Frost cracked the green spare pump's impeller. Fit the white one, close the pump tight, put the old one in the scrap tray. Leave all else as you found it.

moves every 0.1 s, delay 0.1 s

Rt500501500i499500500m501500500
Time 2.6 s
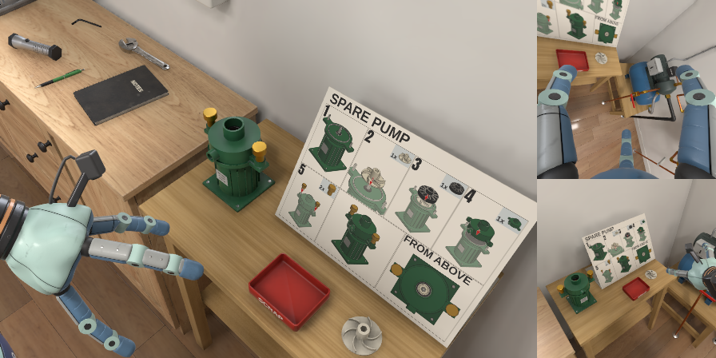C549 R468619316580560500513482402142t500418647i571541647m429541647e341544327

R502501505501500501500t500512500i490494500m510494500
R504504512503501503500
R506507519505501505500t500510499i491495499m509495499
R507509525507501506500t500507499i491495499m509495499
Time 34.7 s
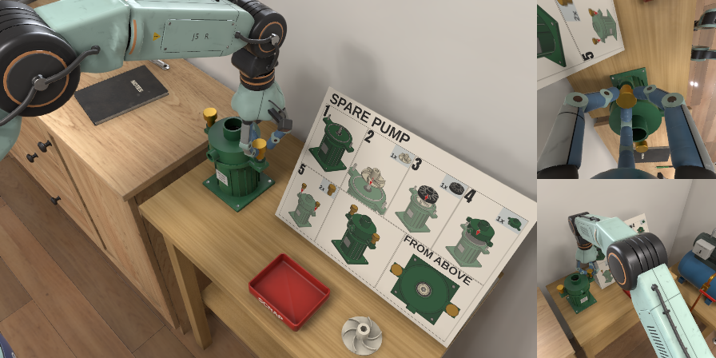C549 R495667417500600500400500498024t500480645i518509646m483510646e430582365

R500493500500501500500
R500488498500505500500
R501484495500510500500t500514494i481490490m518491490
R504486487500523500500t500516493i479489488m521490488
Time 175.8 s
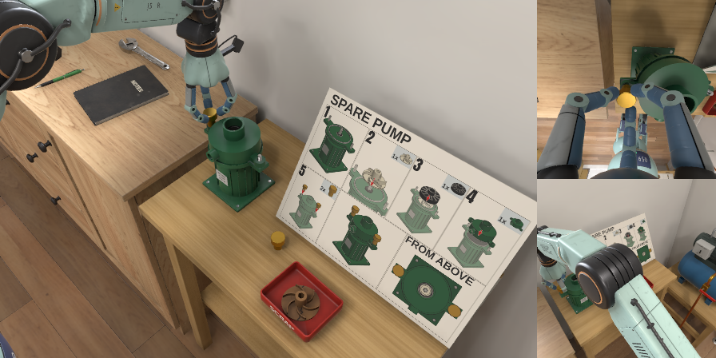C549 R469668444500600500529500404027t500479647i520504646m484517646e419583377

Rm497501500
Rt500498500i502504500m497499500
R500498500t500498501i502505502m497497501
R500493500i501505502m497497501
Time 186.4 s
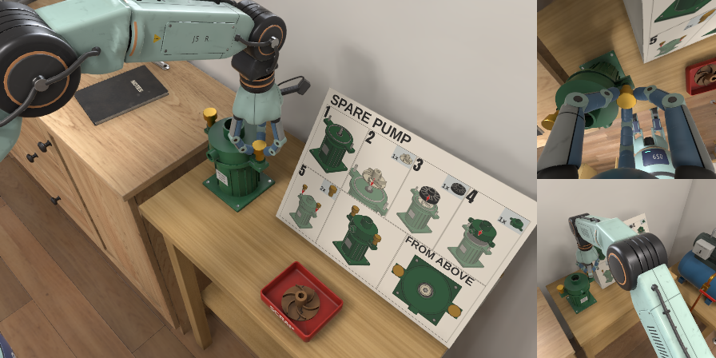C549 R495668417500600500486500401023t500480645i517510645m483510645e430582365

Rt500514493i480489488m518489490
R500500501t500505498i493496497m506496497
Rt500499500i501500500m499500500
Rt500497500i502501500m498501500
Rt500497500i502501500m498501500
hold
R500500500500496500500
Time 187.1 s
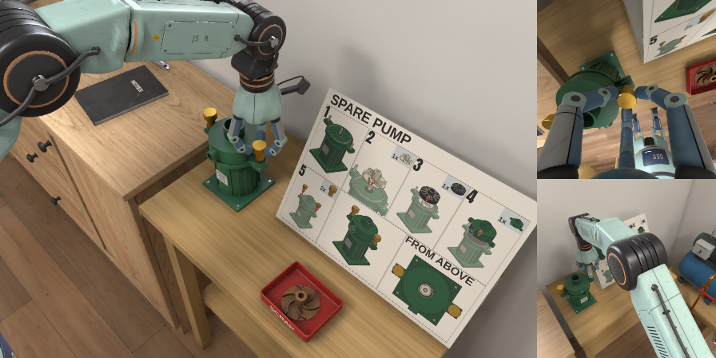C549 R495668417500600500487500401029t500477646i520511646m481512646e430582365

R500500500500478500500
R500500500500458500500
R500500500500446501500t500499500i502501500m499501500
R500500500500443501500t500498500m498501500
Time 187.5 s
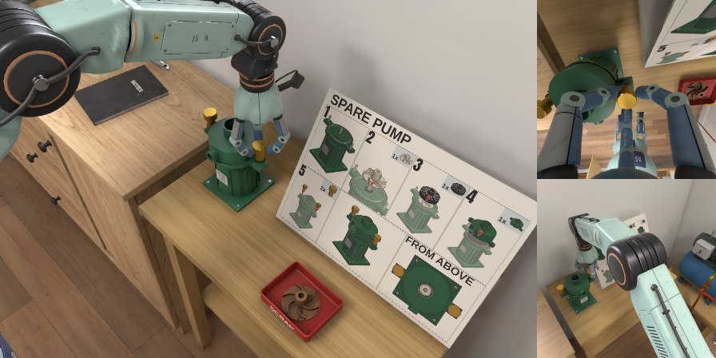C549 R495668417500600500519500402030t500476646i520512646m480512646e430582365

R501500500501441500500t500498501
R500499500501441500500i502501501m498501501
R500499499500441500500t500499501
R500500500500441501500
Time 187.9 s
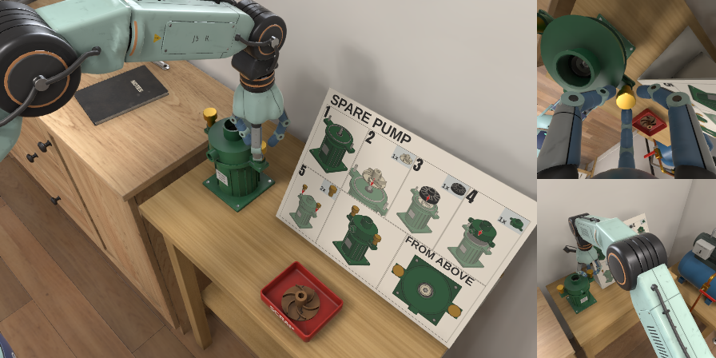C549 R495668417500600500588500452035t500474646i522513646m478513646e430582365

R500500500500441501500
R500500500500440500500
R500500500501441500500
R500500500500441501500
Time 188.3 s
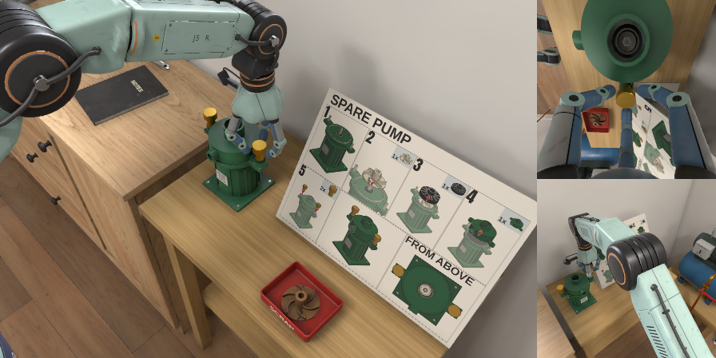C549 R495668417500600500593500538036t500474647i523513647m477514647e430582365

R500500500500440501500
R500500500500440500500
R500499500501441500500
R500499500500441501500
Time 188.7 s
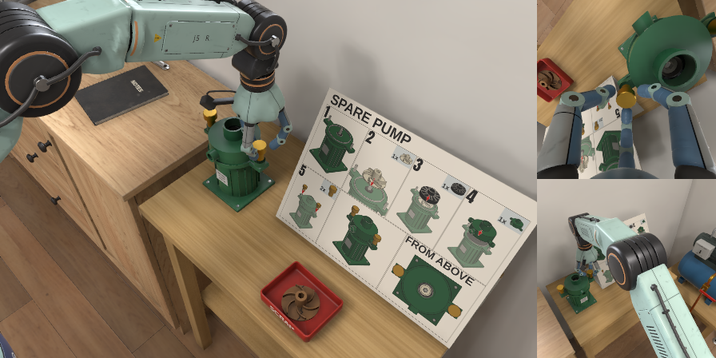C549 R495668417500600500529500596036t500474647i523513647m477514647e430582365

R500500500500440500500
R500501500501440500500
R500500500501440500500
R500500500500440500500
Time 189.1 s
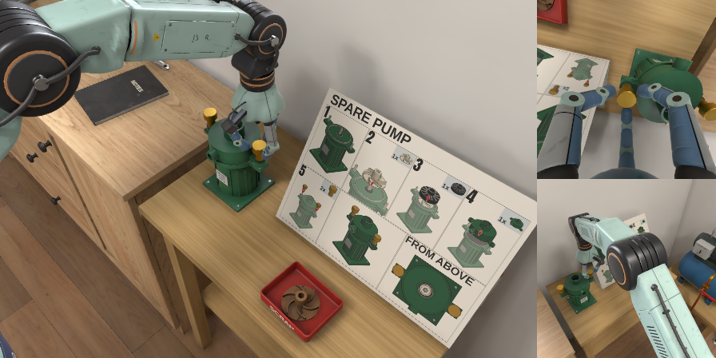C549 R495668417500600500444500583036t500474647i523513647m477514647e430582365

R500499500500441500500
R500500500500441500500
R500500500500444500500
R500501500500450501500t500506500i495497500m505497500
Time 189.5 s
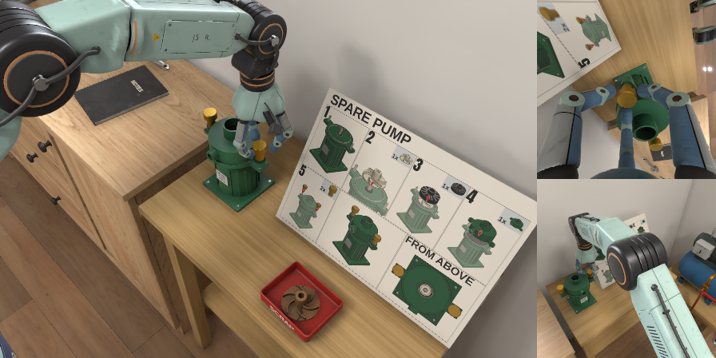C549 R495667417500600500400500508036t500474647i523513647m477514647e430582365

R500501500500469500500
Rt500506500i495497500m505497500
Rt500503499i497498499m503498499
Rt500510495i487493493m513492493
